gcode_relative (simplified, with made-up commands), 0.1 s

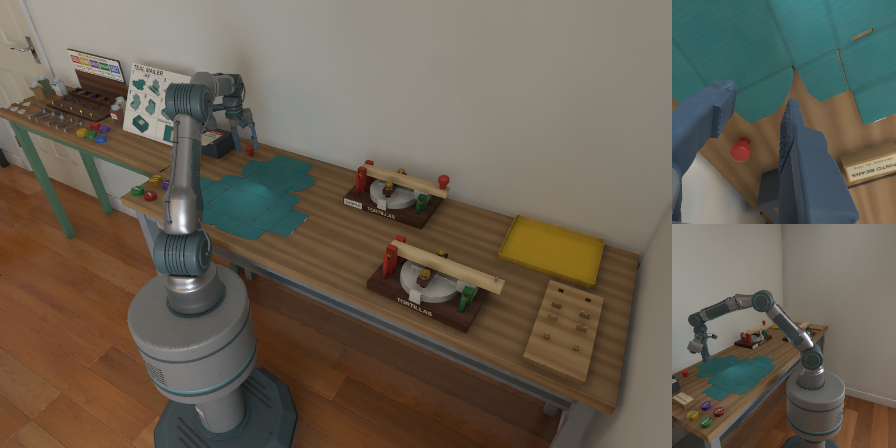R 545 352 111, 0 -1 -100, -83 56 0, 47. Base. Camera -435 -946 987, 60 51 -62, 63 -77 -2

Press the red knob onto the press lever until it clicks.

G91 G1 X13.2 Y17.7 Z-6.6 A0.0 B0.0 C3.3 S47.4
